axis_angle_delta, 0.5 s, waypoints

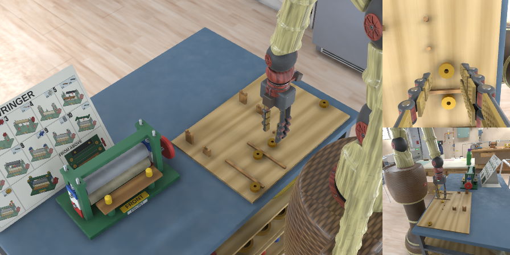R 421 -156 936, 0 0 -100, -100 1 0, 43. Base. Camera -245 782 2110, 52 -47 -71, -70 -71 -4

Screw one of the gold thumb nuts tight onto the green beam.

position: 0.0 0.2 -4.3; rotation: 0.10 0.22 0.97 0.3
base: 0.0 0.0 0.0
